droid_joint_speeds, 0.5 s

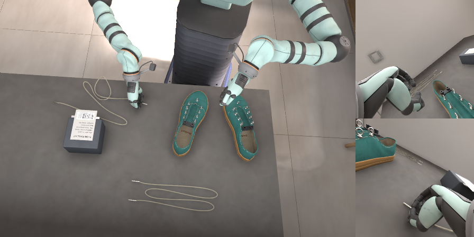R joints 50 52 -47 98 61 -64 77, 577 -168 -2, 0 31 -95, 100 1 0, 0, tips 15 31 90, 16 43 92, 6 36 57. L joints 69 61 -48 118 59 -74 100, 578 118 203, 32 -34 -88, -94 0 -34, 7, tips 14 -26 91, 15 -53 92, 6 -37 62. Torso joints 211. Base. Camera 1020 50 1014, -39 -5 -92, -28 96 6

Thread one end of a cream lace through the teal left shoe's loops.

[0.02, 0.02, 0.01, 0.04, 0.04, -0.04, 0.02, 0.99, 0.002, 0.002, -0.002, 0.000, 0.000, 0.000, 0.000, 0.002, -0.002, -0.14, -0.01, 0.01, 0.09, -0.26, 0.12, 0.00, 0.91, 0.000, 0.000, 0.000, 0.000, 0.000, 0.000, 0.000, 0.000, 0.000, 0.000, 0.000, 0.000, 0.000]
